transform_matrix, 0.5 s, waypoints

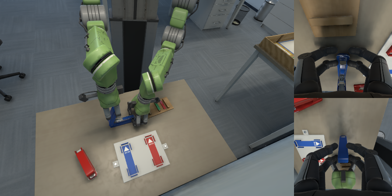R 460 -145 127, 0 1 -100, -97 -24 0, 20, tips 18 -20 145, 18 16 145, -18 20 146, -18 -20 146. L 436 -43 5, 6 -23 -97, 97 24 0, 23, tips 18 19 130, 18 -20 130, -18 -19 131, -18 19 131. Base. Camera 782 -106 669, -56 17 -81, 15 98 11
right matrix: 0.235 -0.972 0.001 0.460 -0.972 -0.235 0.014 -0.145 -0.013 -0.004 -1.000 0.127; gripper: 0.020; thumb: 0.018 -0.020 0.145; index: 0.018 0.016 0.145; middle: -0.018 0.020 0.146; ring: -0.018 -0.020 0.146
left matrix: -0.229 0.972 0.057 0.436 0.945 0.236 -0.225 -0.043 -0.233 0.002 -0.973 0.005; gripper: 0.023; thumb: 0.018 0.019 0.130; index: 0.018 -0.020 0.130; middle: -0.018 -0.019 0.131; ring: -0.018 0.019 0.131
base: 0.000 0.000 0.000

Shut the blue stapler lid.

right matrix: 0.236 -0.972 -0.002 0.451 -0.972 -0.236 0.019 -0.107 -0.019 -0.003 -1.000 0.103; gripper: 0.000; thumb: 0.018 0.005 0.133; index: 0.018 -0.016 0.127; middle: -0.018 -0.020 0.123; ring: -0.018 0.021 0.123
left matrix: -0.230 0.972 0.050 0.434 0.948 0.235 -0.215 -0.043 -0.221 -0.002 -0.975 0.000; gripper: 0.024; thumb: 0.018 0.020 0.130; middle: -0.018 -0.021 0.133; ring: -0.018 0.023 0.132
